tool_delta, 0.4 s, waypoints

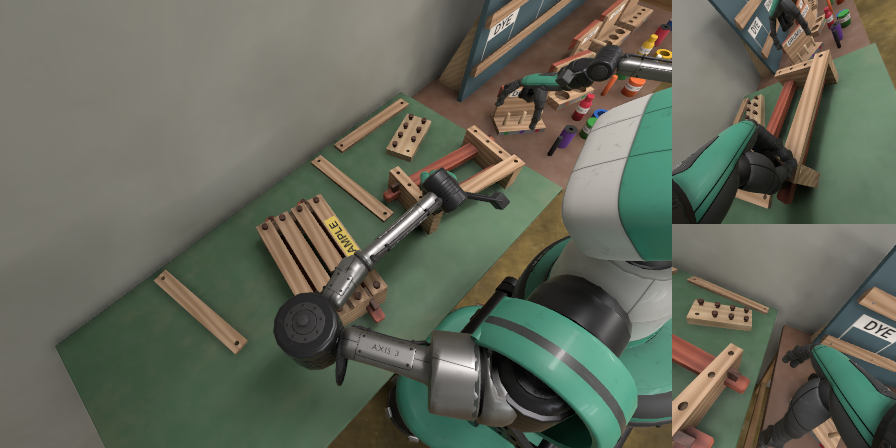R 449 716 772, -21 97 -12, -55 -1 84, 96, tips 14 -9 123, 24 102 124, 6 105 125, -10 40 66, -22 39 59. L 199 721 480, -1 100 0, -26 0 -97, 0, tips 15 -45 122, 24 -48 125, 4 -43 119, -10 -42 60, -22 -41 54. Base. Camera 828, -5 85 52, 100 6 0

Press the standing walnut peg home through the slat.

R566538505503494480460t501523501i499474502m500480500r500500499l500500500 L498500469500500500500t503478490i496511494m501504499r500500499l501500499 B500500500
